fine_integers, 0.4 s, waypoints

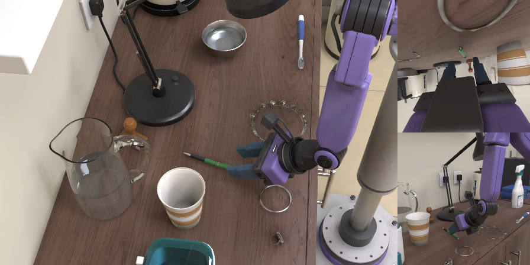R 372 258 47, 76 -22 -61, 28 96 0, 44. Camera 317 865 980, 13 -58 -80, -99 -15 -5
37157,25821,4698,3118,22134,-1562,4352

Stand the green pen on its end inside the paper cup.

38312,25415,1915,3232,22181,-1536,4352
